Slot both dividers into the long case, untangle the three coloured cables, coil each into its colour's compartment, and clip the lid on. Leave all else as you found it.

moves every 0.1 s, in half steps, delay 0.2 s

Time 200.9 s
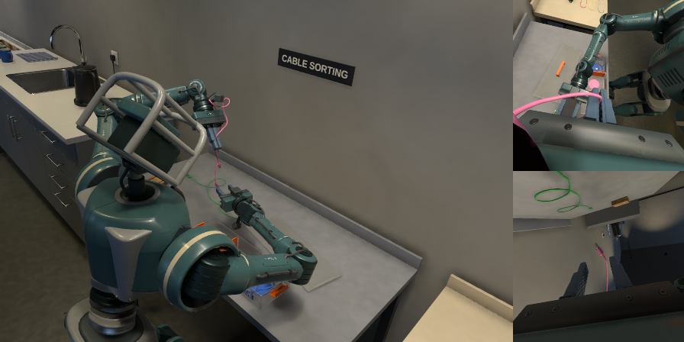C528 R482687558450507586414500450040e541674443 L478635535539570440420493440002e386616553

R466508547
R466508549
R471508543
R477506532
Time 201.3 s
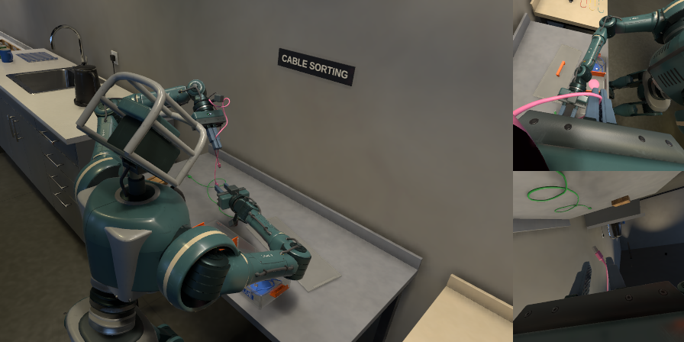C528 R478688564450507586414500450028e536674449 L478635535539570440420493440002e386616553

R487502519
hold
hold
R502500499500500500472
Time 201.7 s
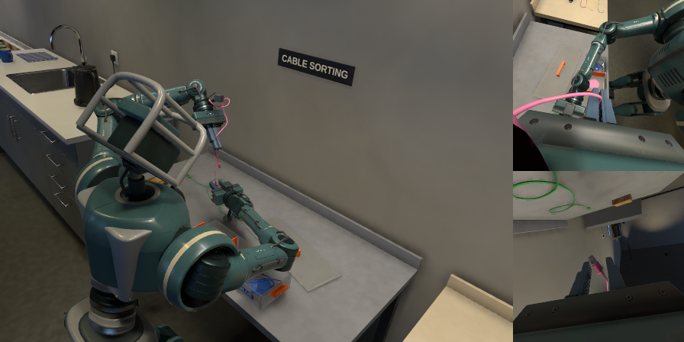C528 R473690571450507586414500449028e530674455 L478635535539570440420493440002e386616553

hold
hold
hold
hold
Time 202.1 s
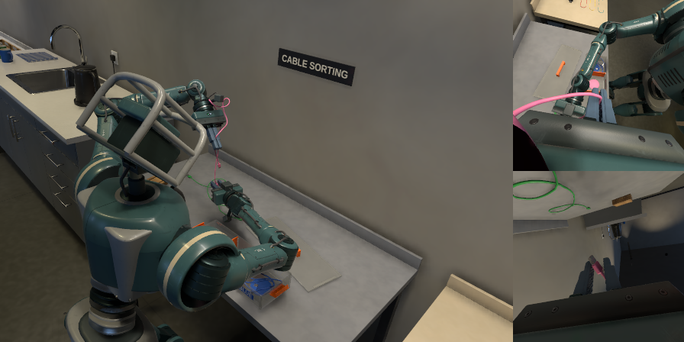C528 R473689571450507586414500450015e530674455 L478635535539570440420493440002e386616553

hold
hold
hold
hold
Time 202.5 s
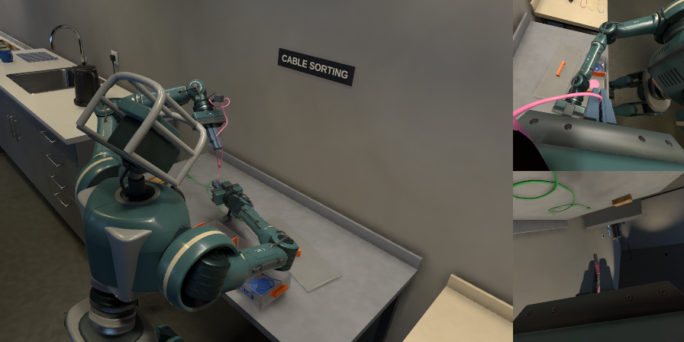C528 R473689571450507586414500449006e530674455 L478635535539570440420493440002e386616553

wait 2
R518486493507498489500 L497502505
R537470482515496477500 L493508511503500500500
R562452469523494462500 L488514517507498502500
R576440460530492452500 L484518524511498504500
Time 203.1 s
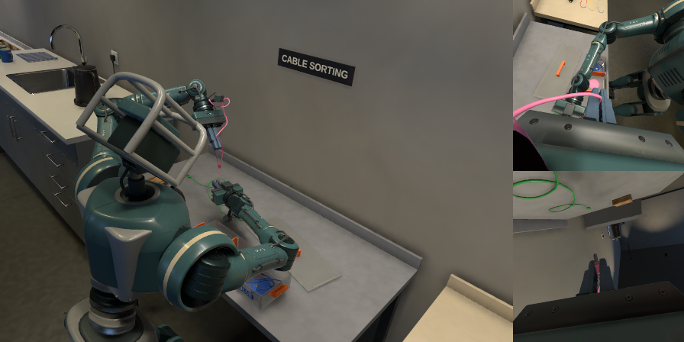C528 R474689570450507586414503449006e531673455 L478635535539570440420493440002e385616553

R583430456533490446500 L482520525511498504500
R583426456536490444500 L483524527511498504500
R575424458535490442500 L485530526511498504500
R561426464535492442500 L488536520511498504500e490502498
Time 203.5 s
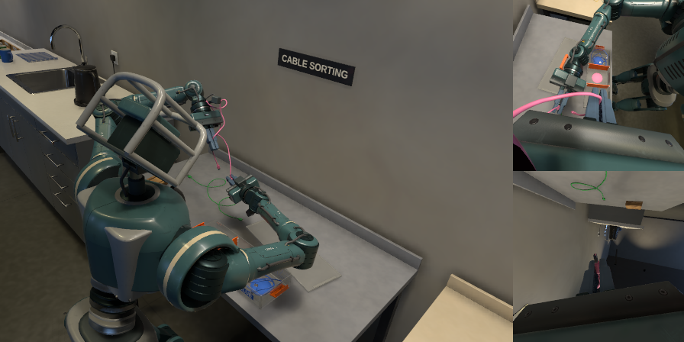C528 R489677562447507585424540449006e543662446 L475638540539574445421495439002e383618553

R550422469537492441500 L491542518511498507500
R542424470537492441500 L494544518511498507500
R541424471537494441500 L494546518511498507500
R538424471535494442500 L493546516509498505500
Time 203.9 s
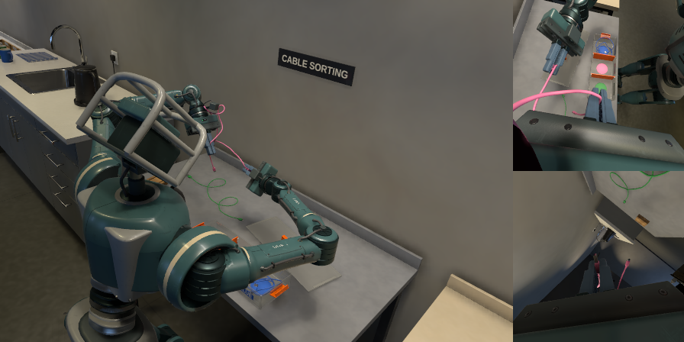C528 R503661554445508583453580462006e552649436 L472646545537579451422498437002e381619552

R538422471536494444500 L493544516509496505500
R538424471537494441500 L493546516511496507500
R538424471537494441500 L494546518511496507500
R534420469537492441500 L496546517508498506500e500502500
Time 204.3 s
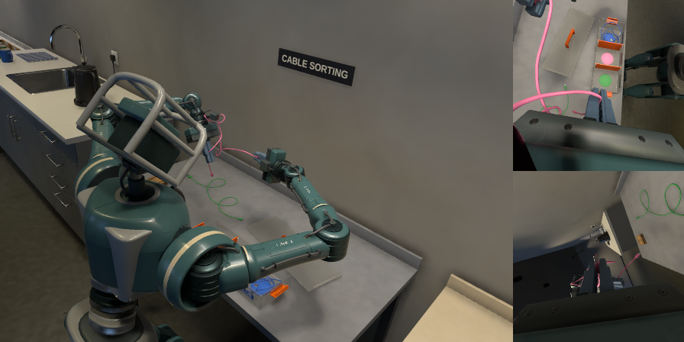C528 R511644548445510583494599485006e555639429 L471655548534584458423499436002e380621553

R527418464535494442500 L496548517508498506500
R521414459536494444500 L497548515511496507500
R508408454536494444500 L497548515511494507500
R499406452538496442500 L499550514508494506500
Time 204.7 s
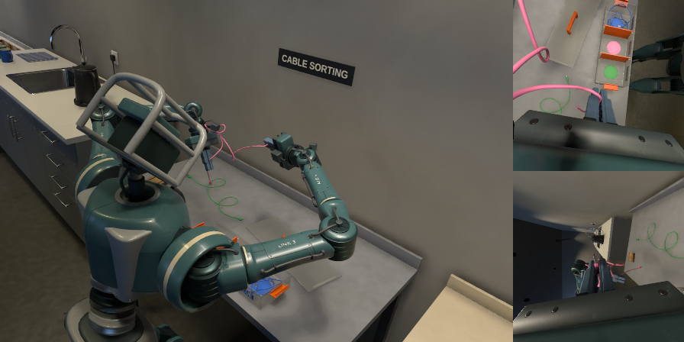C528 R519628541446512583538592512006e557632422 L470666552530588464425499434002e380622553

R488406448536496446500e498458460 L500550513506494508500
R482406444534496451500e495458460 L502548514508494506500
R478404443534496451500 L504548515508494506500
R475406442534498451500 L503548513505494506500
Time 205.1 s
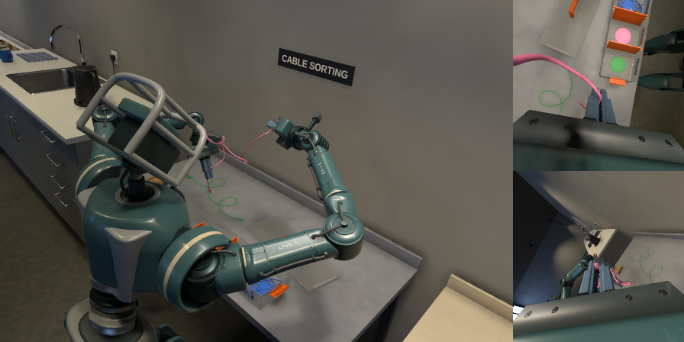C528 R519608531448511584570563535006e557624414 L469676555527592471428500431002e381624554

R475408445533498452500 L503546513505494506500e514500504
R476412447531496456500 L502544512507494505500
R483432457524496467500 L502532509505496503500
R490456472518498477500 L502522506503498503500
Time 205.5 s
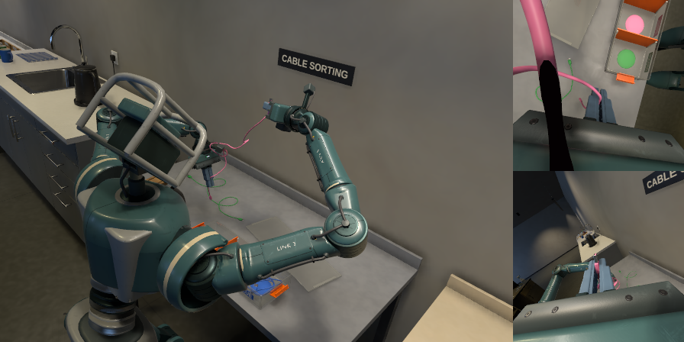C528 R514588519450509586585523547006e555616406 L470686558524594476431499428002e384625555

R494476487508500488500 L501512504
hold
R498500501500500500500
hold
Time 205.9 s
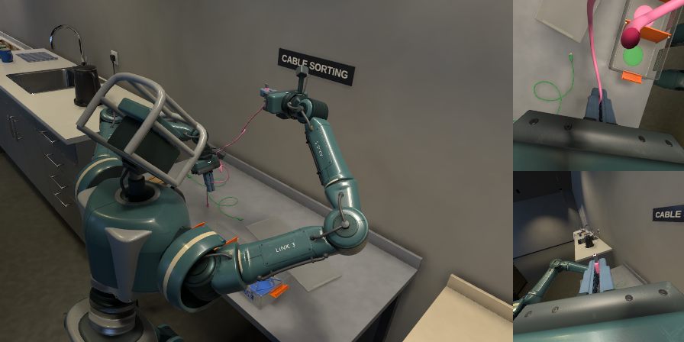C528 R512577513450507586586500550006e554614404 L471692559522595479432500427002e386625556

hold
R500500500
hold
hold
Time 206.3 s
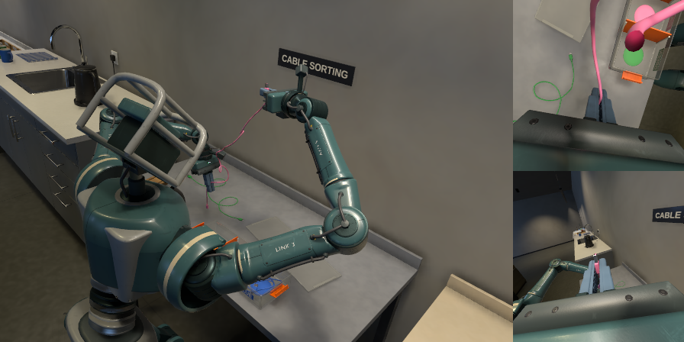C528 R512577513450507586586500550006e554613404 L470692559522595479432500427002e386625556

hold
hold
hold
hold
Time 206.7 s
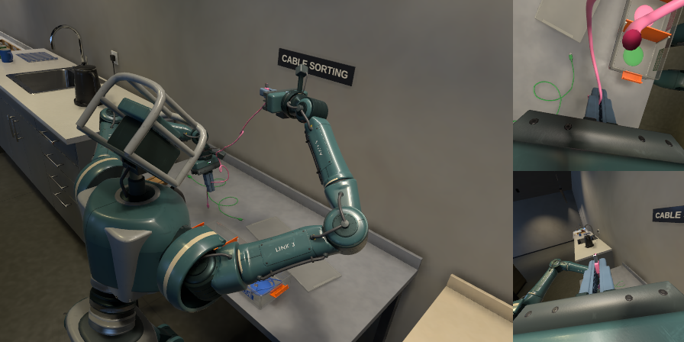C528 R512577513450507586586500550006e554613404 L470692559522595479432500427002e386625556

hold
hold
R495500478 L500500500498490501500
R490500454500502500500 L500500500494478502500e494514502
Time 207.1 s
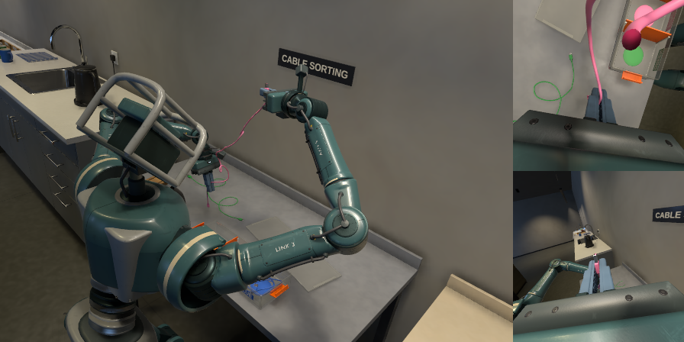C528 R512577513450507586586500550006e554613404 L470692559522595479432500427002e386625556

R487498425500504500500 L502498499490466503500
R484500406499504498500 L502500499485458504500
R492510397 L502498499483458501500
R505520397499502498500 L503496497480464498500
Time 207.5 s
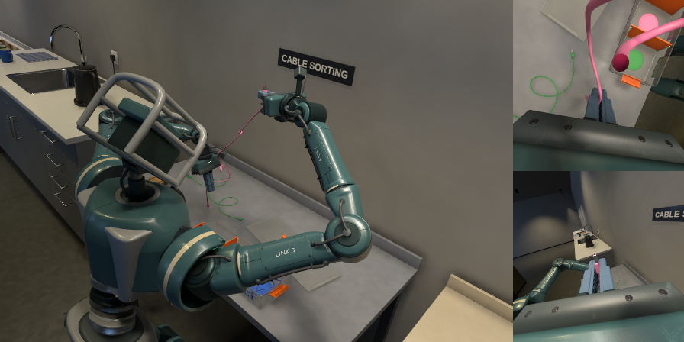C528 R510577504451507587587500549006e554614396 L471691559524595479443496418002e385627556

R531536412496498498500 L503494497480480491500
R552548425495496497500e494556430 L505492496482494484500
R569558442492492496500e494556443 L505490496484506477500
R574560454492492496500e493546457 L505490496484514474500
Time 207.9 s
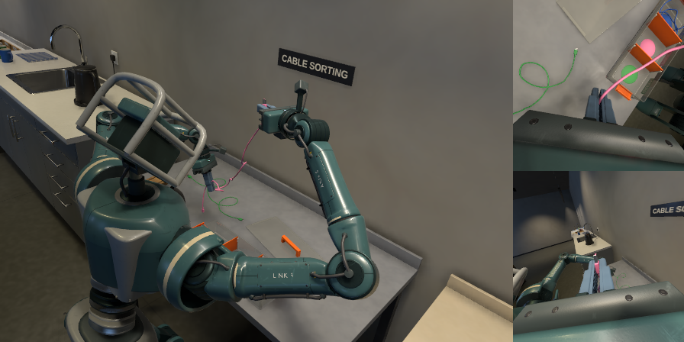C528 R511581483453508588588500547006e553621377 L471691559531591473465484408002e382629556

R578562459492492496500 L505490496483516473500
R572558461493492495500 L503490495485516476500
R555544469 L502492496489512481500
R536528480497496497500 L500494497493508488500
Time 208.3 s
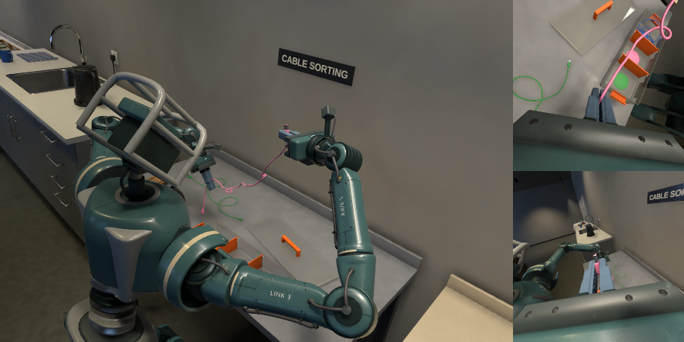C528 R526594472449514585585500552006e552632366 L472689558543580459455480413002e378634555

R518514490 L500498500495504494500
L500500500499502498500
hold
hold
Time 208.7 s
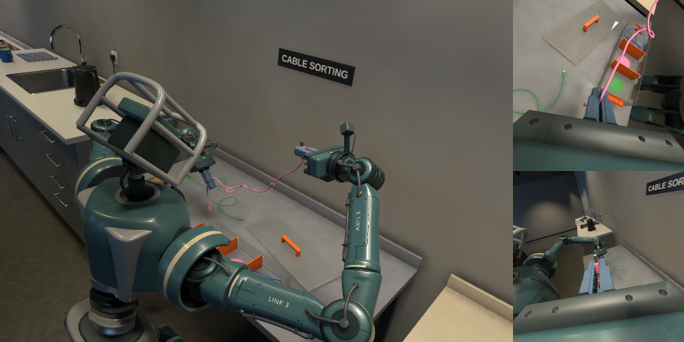C528 R535601467446517582584500555006e550636363 L472687557548573451447480417002e377636555

hold
hold
hold
hold
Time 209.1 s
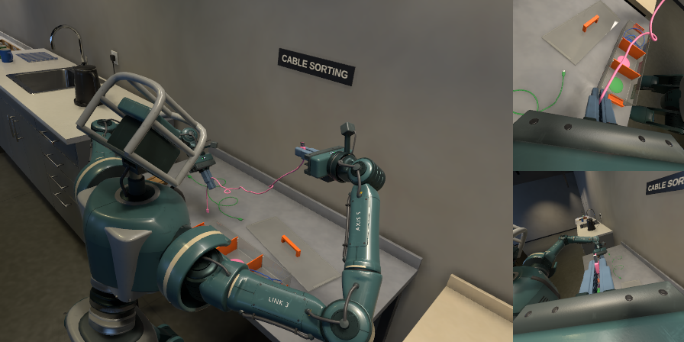C528 R535601467446517582584500555006e550635363 L472687557548573451447480418002e377636555

hold
hold
hold
hold
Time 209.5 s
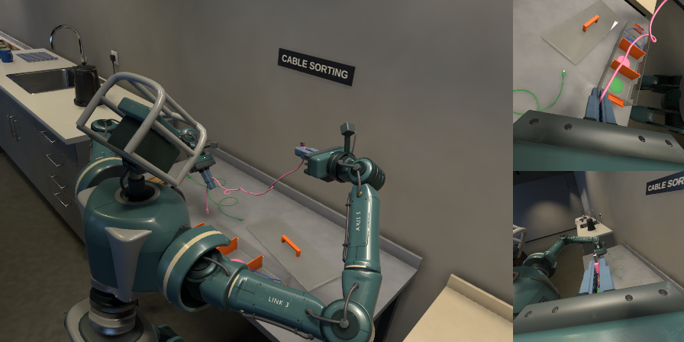C528 R535601467446517582584500555006e550635363 L472687557548573451447480418002e377636555

hold
hold
hold
hold
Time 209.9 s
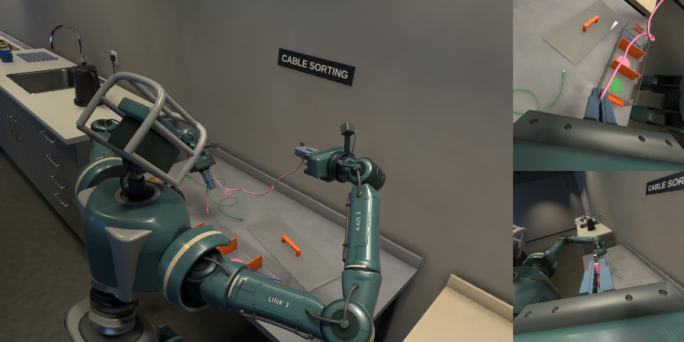C528 R535601467446517582584500555006e550635363 L472687557548573451447480418002e377636555

hold
hold
hold
hold
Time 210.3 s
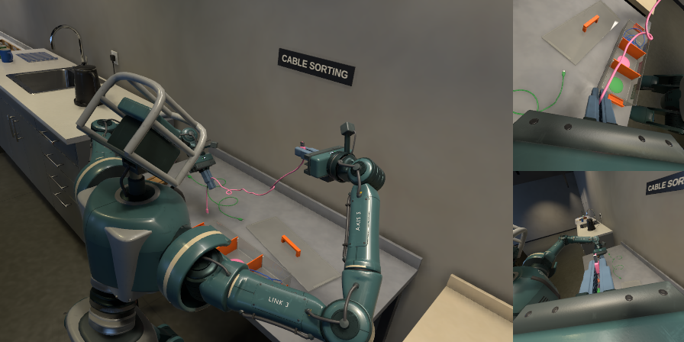C528 R535601467446517582584500555006e550635363 L472687557548573451447480418002e377636555

hold
hold
hold
hold
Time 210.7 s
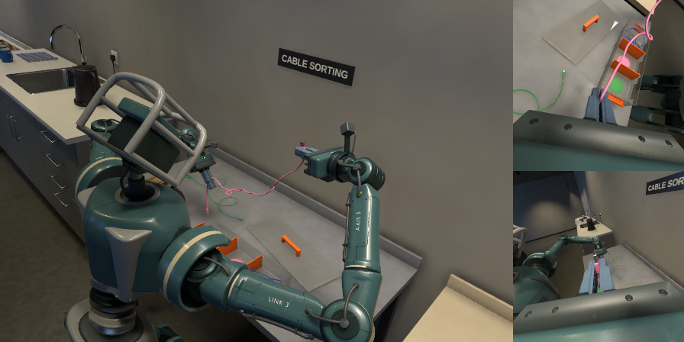C528 R535601467446517582584500555006e550635363 L472687557548573451447480418002e377636555

hold
R516500513 L502480496489502496500
R532498528497498500500 L502460493475504492500
R549496543 L505438491460506486500
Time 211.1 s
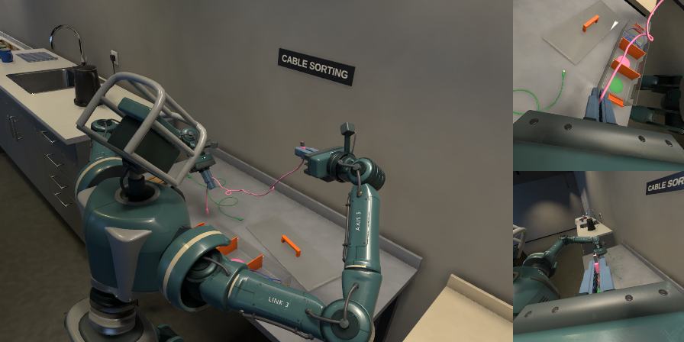C528 R535601467446517582584500555006e550635363 L472687557548573451447480418002e377636555

R561496554497498500500 L505420488447508484500
R567496559497498497500e523478572 L505410488443508482500e522504508
R568496560497496497500e519474576 L504408489443508482500e522506508
R567494559 L504406492445508481500e521508506
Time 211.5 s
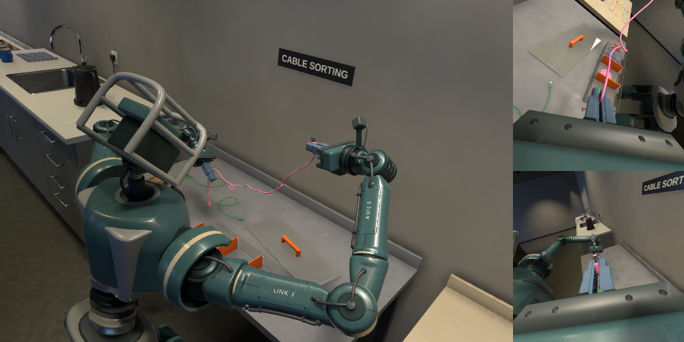C528 R544600475445518581583501556006e555633373 L473675555551553432442464427002e379637556

R562494558499498498500 L505412491446508482500e521510506
R542500556497498497500 L515422480450504493500
R516506554497498497500 L527434467454498502500
R488516557496498498500 L543442448458494515500
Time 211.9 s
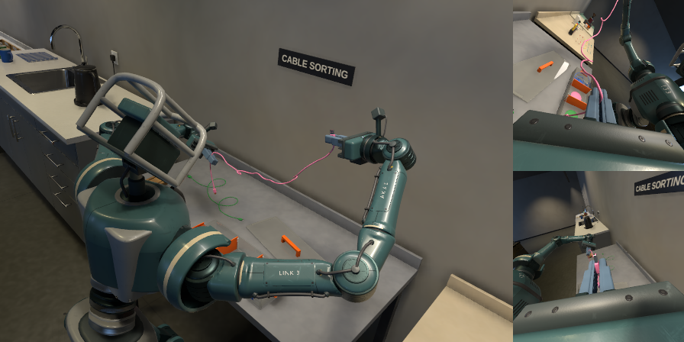C528 R558599488443520579581500558006e558628390 L474656553551515416432447449002e384639558

R468520561496498498500 L557444434457492523500
R451518567496498495500 L568440425454492526500e508488501
R447514568496500495500 L571436423451492525500e518486503
R443508569 L572432424451492525500e524486504
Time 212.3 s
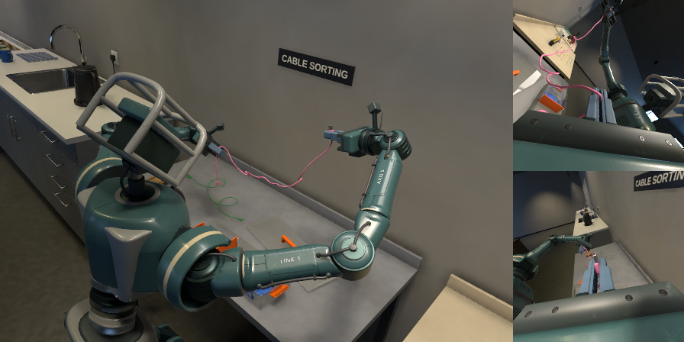C528 R557602500441524577580501560006e559626401 L483642543554492416439428468002e385639558

R441504567496502498500 L573428426451492523500
R437496565495504497500 L573428428452494517500
R436490564496508498500 L573426431452496514500
R438488560497508497500 L567430436455496512500e559504505
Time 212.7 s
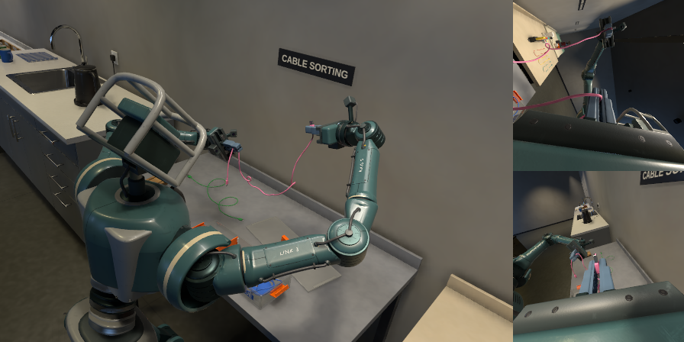C528 R546604515442527577580500560006e557624410 L498628527561473426454411494002e390636559

R446486551497508497500 L560436444460496508500e558508504
R458488537 L545452460468496506500e547516503
R475492523500504500500 L529470476480498504500
R489498512 L514486488
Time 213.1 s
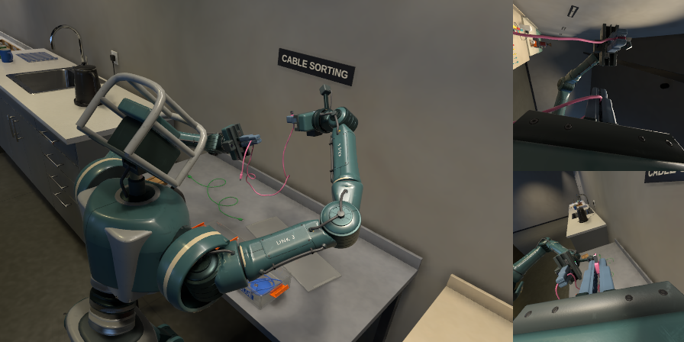C528 R533602527447531579583500556006e554619418 L512613513566456439462411523002e402637560

hold
L500498500
hold
hold
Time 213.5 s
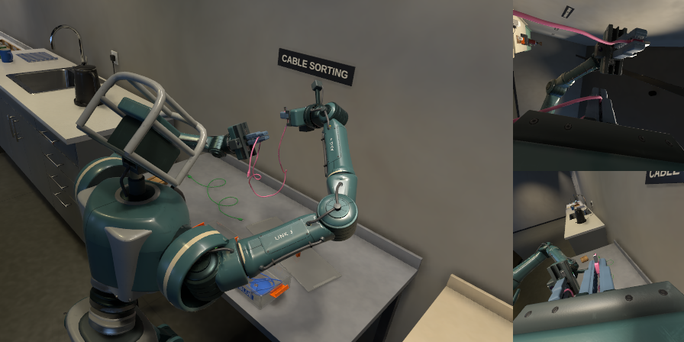C528 R529601531448531580584500555006e553617420 L516609510567452444463412531002e406639560

hold
hold
hold
hold
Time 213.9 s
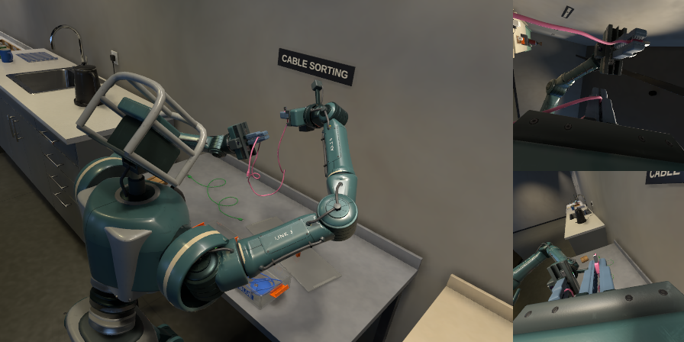C528 R529601531448531580584500555006e553617420 L516609510567452444463412531002e406639560

hold
hold
hold
hold
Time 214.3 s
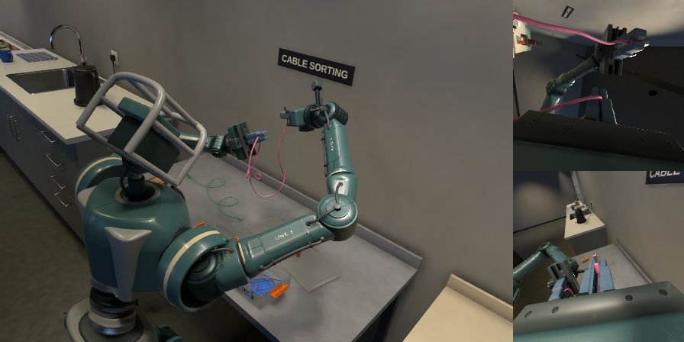C528 R529601531448531580584500555006e553617420 L516609510567452444463412531002e406639560

hold
hold
hold
hold
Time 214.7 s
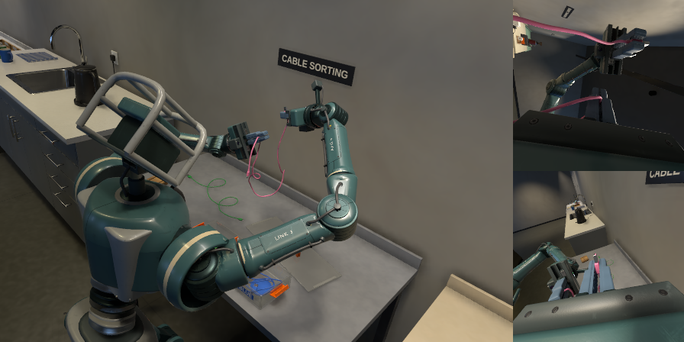C528 R529601531448531580584500555006e553617420 L516609510567452444463412531002e406639560

hold
hold
hold
hold
